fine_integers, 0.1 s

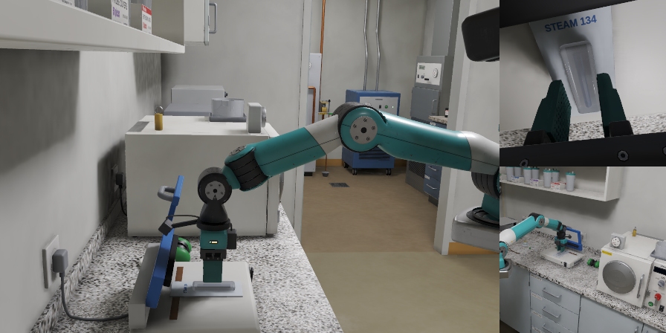R 664 352 100, 1 1 -100, 71 -71 0, 30. Camera -24 1055 547, 63 -75 -22, -76 -65 2
66376,35234,10038,-28957,-12016,-192,2956

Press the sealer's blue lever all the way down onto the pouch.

66531,35256,14081,-28552,-11848,-1689,32
